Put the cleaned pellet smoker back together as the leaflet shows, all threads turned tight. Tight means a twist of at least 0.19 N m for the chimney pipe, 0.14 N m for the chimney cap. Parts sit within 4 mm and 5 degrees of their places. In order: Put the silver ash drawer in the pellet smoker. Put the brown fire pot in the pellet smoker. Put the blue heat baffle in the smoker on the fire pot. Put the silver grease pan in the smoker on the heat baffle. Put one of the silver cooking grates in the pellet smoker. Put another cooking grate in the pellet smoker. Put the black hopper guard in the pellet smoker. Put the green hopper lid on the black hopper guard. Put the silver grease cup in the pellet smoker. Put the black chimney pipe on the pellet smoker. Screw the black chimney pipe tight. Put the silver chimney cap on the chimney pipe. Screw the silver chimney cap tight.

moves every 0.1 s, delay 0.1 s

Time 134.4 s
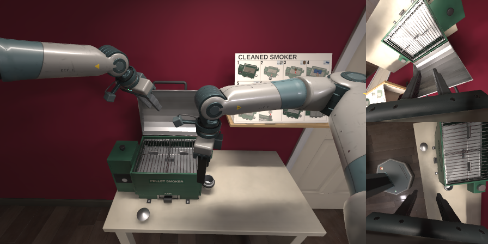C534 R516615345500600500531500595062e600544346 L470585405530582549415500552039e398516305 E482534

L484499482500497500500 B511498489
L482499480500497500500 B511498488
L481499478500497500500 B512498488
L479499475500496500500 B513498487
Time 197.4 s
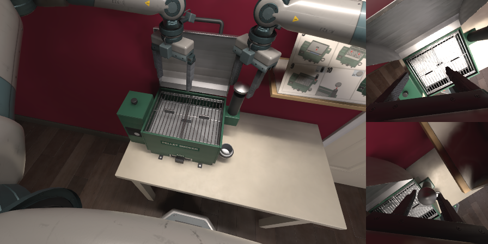C555 R552609364500600500556500417069e619541312 L490610375500600500584500446120e411525350 E512555

R500499499500427500500
R500499499500426500500
R500499499500426500500
R500499499500426500500e500502500
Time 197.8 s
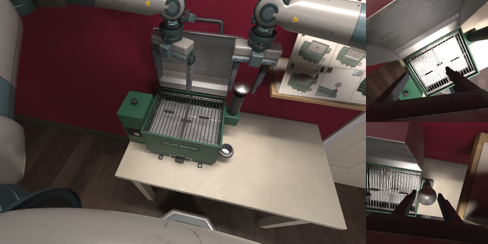C555 R552609364500600500599500489069e619542312 L490610375500600500584500446120e411525350 E512555

R500500499500426500500
R500499499500426500500
R500499498500426500500
R500499499500426500500
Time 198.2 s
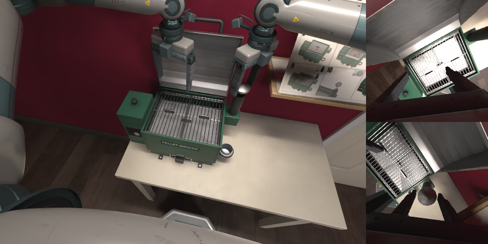C555 R552609364500600501577499564069e619542312 L490610375500600500584500445120e411525350 E512555

R500499499500426500500
R500499499500426500500
R500499499500426500500e499503501
R500499498500426500500
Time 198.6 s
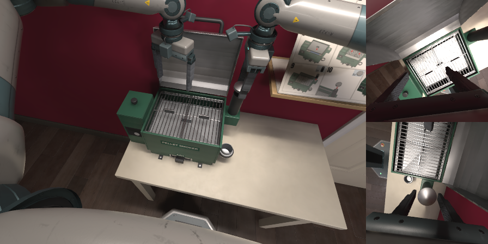C555 R552609364500600501506499600069e619544312 L490610375500600500584500445120e411525350 E512555

R500499498500426500500
R500500498500426500500
R500500499500426500500
R500499499500426500500
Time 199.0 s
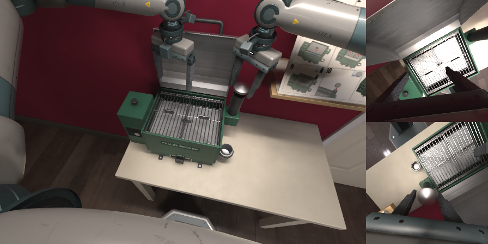C555 R552610364500600501440499580069e619545311 L490611375500600500584500446120e411525351 E512555

R500499499500426500500
R500499499500426500500e497500502
R500499499500426500500
R500499499500430500500
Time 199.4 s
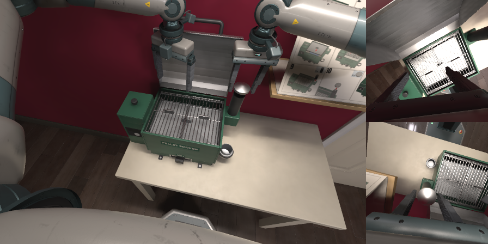C555 R552610364499600500400499501069e619546312 L490611375500600500584500446120e411525350 E512555

R499498499500448500500
hold
R500499499
R500499499501496500460
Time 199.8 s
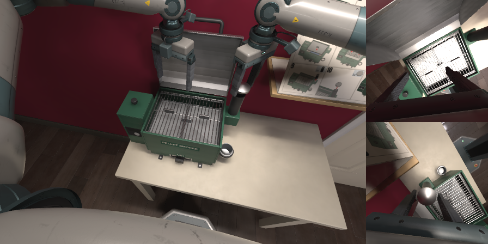C555 R552609364500600500418499442069e619545312 L490610375500600500584500445120e411525350 E512555

R500499498501499500460
R500499498501500500460
R500499498500500500490
R500499498500504500490
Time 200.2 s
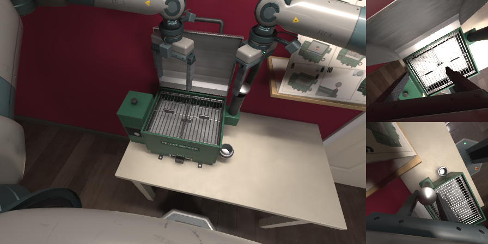C555 R552609364500600500420500440056e619545312 L490610375500600500584500446120e410525350 E512555

R500499498500523500490
R500499498500546500500
R500499498500564500500
R500499498500573500500e497498502
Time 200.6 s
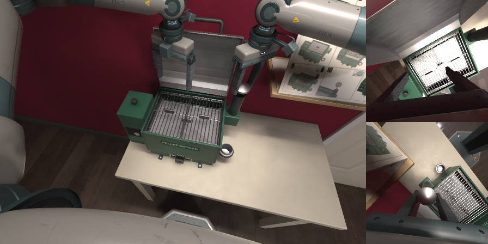C555 R552609364500600500407500464056e619545311 L490610375500600500584500446120e410525350 E512555

R500499498500575499500
R500499498500576499500
R500499498500576500500
R500499498500576500500
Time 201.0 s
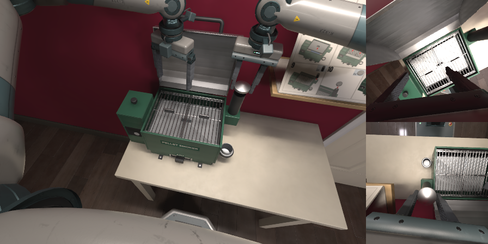C555 R552609364500600500410499543056e619544311 L490609375500600500584500445120e410524350 E512555

R500499498500576500500
R500500498499576500500e497496502
R500500498499576500500
R500500498499576500500
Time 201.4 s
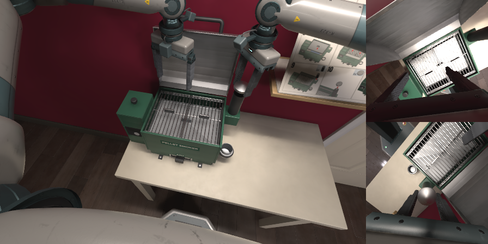C555 R552609364500600501471499596056e619544311 L490610375500600500584500446120e410525350 E512555

R500500498499577500500
R500500498499577500500
R499500498499577500500
R499500498499576500500
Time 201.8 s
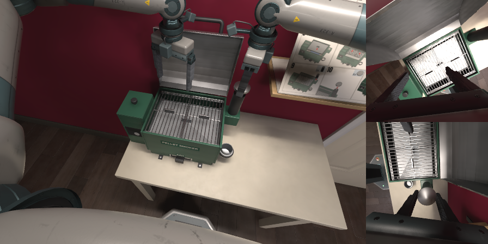C555 R552609364500600501552499585056e619543311 L490610375500600500584500446120e411525350 E512555

R499500498500576500500
R500500498500576500500
R500500498500576500500
R500500498500576501500e497497502
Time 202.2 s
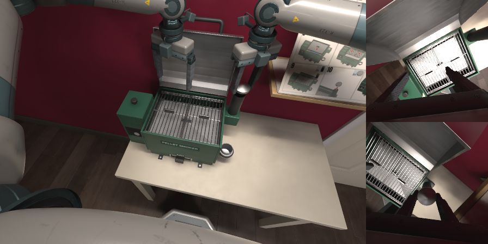C555 R552609364501600501598499519056e619542312 L490610375500600500584500446120e411525350 E512555

R500500498500576501500
R500500498500576501500
R500500498500576500500
R500500498500573500500
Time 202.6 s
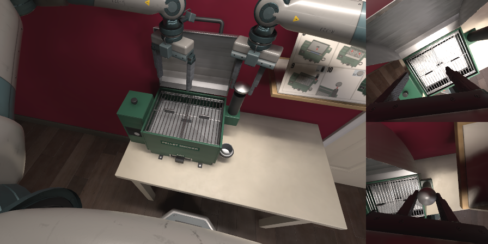C555 R552609364500600500580500440056e619541311 L490610375500600500584500445120e411525350 E512555

R500500498500554500500
hold
hold
hold
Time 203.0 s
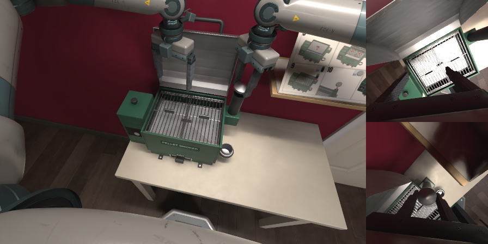C555 R552609364500600500536500407056e619541311 L490610375500600500584500446120e411525350 E512555

hold
hold
R500500498500500500513
hold
hold
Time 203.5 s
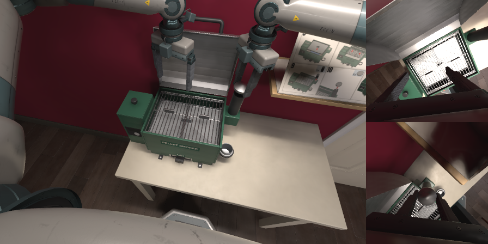C555 R552609364500600500534500406056e619541311 L490610375500600500584500445120e411525350 E512555

hold
R500498500500488500500
R500498500500467500500
R500499499500448501500
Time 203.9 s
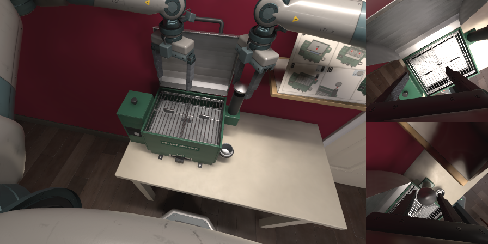C555 R552609364500600500540500408069e619541312 L490610375500600500584500446120e411525350 E512555

R500499499500436501500e499502501
R500499498500431500500
R500499499501429500500
R500499498501428500500
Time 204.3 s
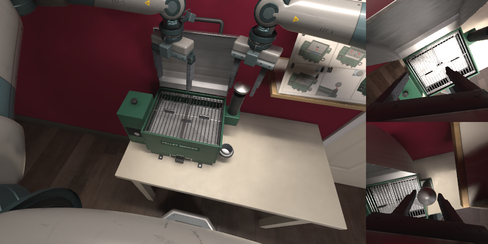C555 R552610364500600500588500453069e619541312 L490610375500600500584500446120e410525350 E512555

R500499499500429500500
R500499499500429500500
R500499499500429500500
R499499499500429500500
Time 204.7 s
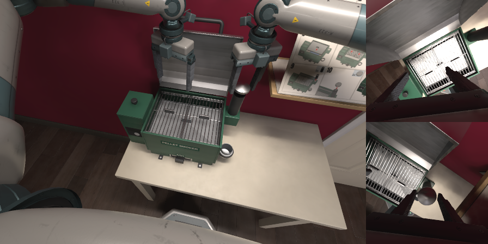C555 R552610364500600500596500529069e619543312 L490610375500600500584500445120e411525350 E512555

R500499499500429500500
R500499499500429500500e500501500
R500499499500428500500
R500499499500428500500
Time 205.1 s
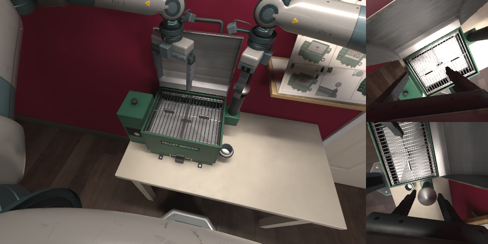C555 R552610364500600500548500588069e619544312 L490610375500600500584500445120e411525350 E512555

R500499499500429500500
R500499499500429500500
R500499499500429500500
R500499498500429500500
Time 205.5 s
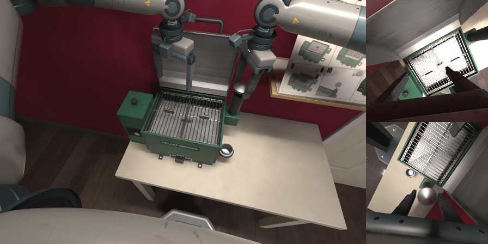C555 R552610364500600501472499596069e619544312 L490610375500600500584500445120e411525350 E512555

R500500498500429500500
R500500498500429500500
R500500499500429500500e496501503
R500499499500440500500
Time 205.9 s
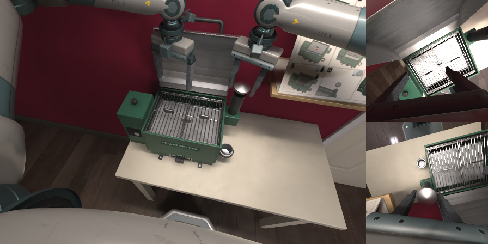C555 R552610364500600501413499549069e619545311 L490610375500600500584500446120e411525350 E512555

R500499499500461500500
hold
hold
R500499499500498500460
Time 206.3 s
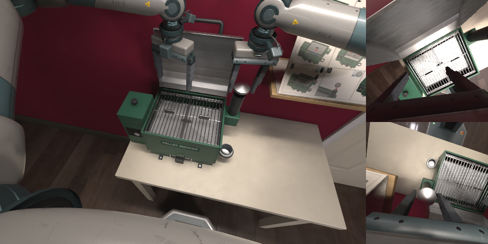C555 R552610364500600500400500507069e619546311 L490611375500600500584500446120e411525350 E512555

R500499499500499500460
R500499499500500500460
R500499499500500500490
R500499499500512500490
R500499499500533500490
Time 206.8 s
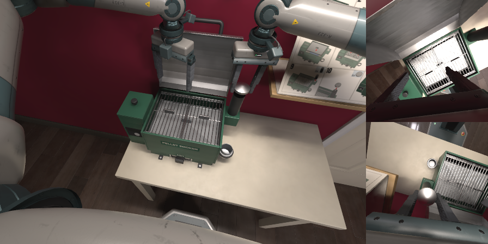C555 R552610364500600500400500506056e619546312 L490611375500600500584500446120e411525350 E512555

R500499499500552499500
R500499499500564500500
R500499499500569500500
R500499499500571500500e497497502
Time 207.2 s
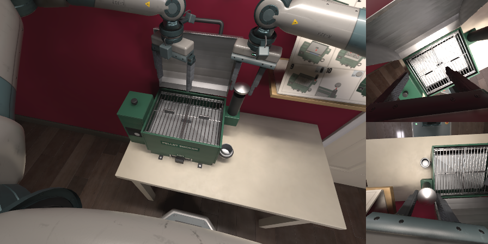C555 R552610364500600500413499549056e619546312 L490611375500600500584500446120e411525351 E512555

R500499499500571500500
R500499498500571500500
R500499498500571500500
R500499498499571500500
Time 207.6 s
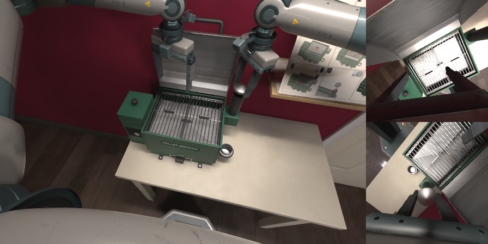C555 R552610364500600501472499596056e619545312 L490610375500600500584500445120e411525350 E512555

R500499498499571500500
R500499498499572500500e498496501
R500499498500572500500
R500499498500572500500
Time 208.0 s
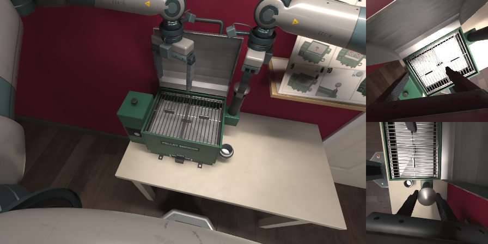C555 R552610364500600501547499588056e619544311 L490610375500600500584500446120e411525350 E512555

R500499498500571500500
R500499498500571500500
R500499498500571500500
R500499498500571500500
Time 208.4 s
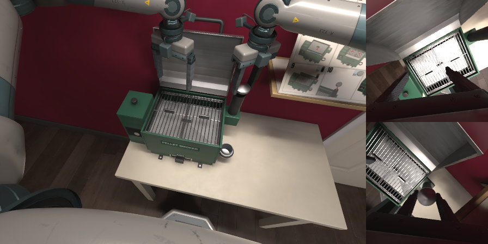C555 R552609364500600501592499538056e619542311 L490610375500600500584500446120e411525350 E512555

R500499498500571500500
R500499498500571500500
R499499498500572500500e498496501
R499499498500572500500
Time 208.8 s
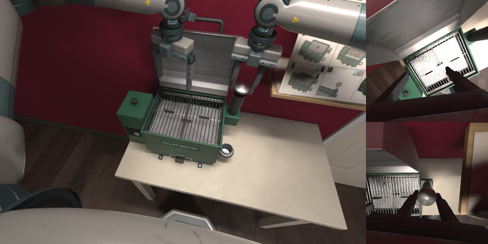C555 R552610364500600500593500463056e619542311 L490610375500600500584500446120e411525350 E512555

R499499498500561500500
R500499499500542500490
R501499499500523500490
R501499499500511500490
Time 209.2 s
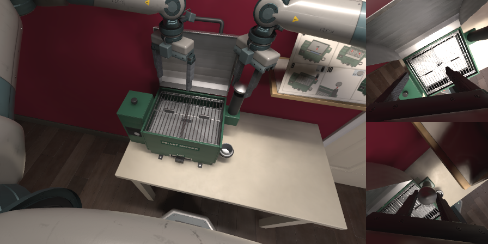C555 R552609364500600500544500410058e619541312 L490610375500600500584500446120e411525350 E512555

hold
hold
hold
hold
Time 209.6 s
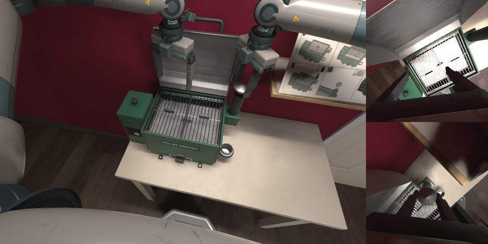C555 R552609364500600500538500407057e619540311 L490610375500600500584500446120e411525350 E512555

R501499499500504500515
hold
R500499499
hold
